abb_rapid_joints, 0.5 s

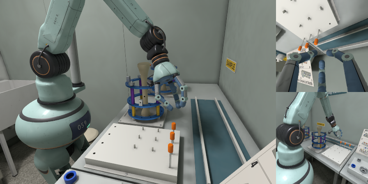R joints -5 23 113 -59 30 29, 539 -56 134, 38 -39 -84, 86 48 17, 29, tips 0 -23 147, 20 11 146, -19 11 147. Torso joints 313. Base. Camera 560 -535 349, -29 90 -33, 96 29 -6
MoveAbsJ [-5.5,22.6,113.1,-58.8,30.4,28.9], vmax, fine, tool0;
g_MoveTo 29.0;
Set_thumb [0.0,-22.8,146.6];
Set_index [19.6,11.2,146.3];
Set_middle [-19.3,10.9,146.6];
Set_torso [313.2];
Set_base [0.0,0.0,0.0];

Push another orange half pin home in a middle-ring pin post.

MoveAbsJ [-1.4,24.4,115.8,-66.1,25.6,45.4], vmax, fine, tool0;
g_MoveTo 28.9;
Set_thumb [0.0,-22.2,146.8];
Set_index [20.0,10.8,146.6];
Set_middle [-19.5,10.6,146.6];
Set_base [0.0,0.1,0.0];
